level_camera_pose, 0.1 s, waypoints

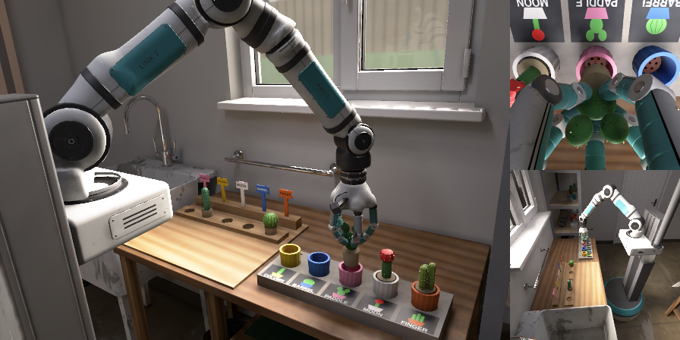R 207 458 835, 0 100 0, 0 0 100, 12, tips 0 -19 147, 19 -7 146, 9 13 146, -4 7 146, -17 -5 146. Base. Camera 1383, -2 31 95, 100 7 0
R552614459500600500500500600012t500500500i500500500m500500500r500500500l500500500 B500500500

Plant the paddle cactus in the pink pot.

R552614459500600500500500600000t500504498i494503498m501496499r504496498l503498500 B499500500
